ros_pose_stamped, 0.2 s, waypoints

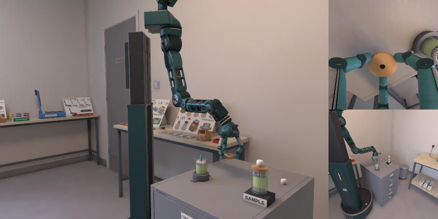R 389 -286 108, 1 0 -100, -95 32 -1, 51, tips 0 -35 152, 28 16 152, -30 17 152. Base. Camera 265 -1418 422, -16 98 -8, 99 16 -2
pose: {position: {x: 0.3892, y: -0.2861, z: 0.1081}, orientation: {x: -0.585, y: 0.811, z: -0.003, w: 0.002}}
gripper: {position: 0.0515}
thumb: {thumb_x: 0.0000, thumb_y: -0.0348, thumb_z: 0.1518}
index: {index_x: 0.0280, index_y: 0.0162, index_z: 0.1520}
middle: {middle_x: -0.0303, middle_y: 0.0175, middle_z: 0.1518}
base: {forward: 0.0000, left: 0.0000, turn_left: 0.000}

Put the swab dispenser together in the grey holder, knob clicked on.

pose: {position: {x: 0.3531, y: -0.2985, z: 0.1410}, orientation: {x: -0.549, y: 0.836, z: 0.001, w: 0.001}}
gripper: {position: 0.0367}
thumb: {thumb_x: 0.0000, thumb_y: -0.0242, thumb_z: 0.1488}
index: {index_x: 0.0142, index_y: 0.0078, index_z: 0.1466}
middle: {middle_x: -0.0172, middle_y: 0.0100, middle_z: 0.1474}
base: {forward: -0.0002, left: 0.0000, turn_left: 0.000}
